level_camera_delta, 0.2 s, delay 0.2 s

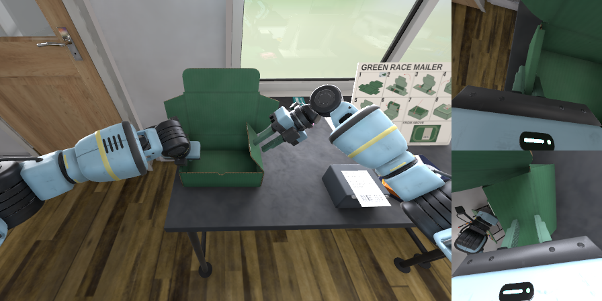R 111 394 406, -69 72 0, 72 69 0, 32. L -135 483 430, -1 88 48, 100 1 0, 9. Base. Head 0 46. Camera 508, 0 72 70, 100 0 0

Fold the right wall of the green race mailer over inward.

R485525507513501471530 L501501500501499502495 B500500500 E501500
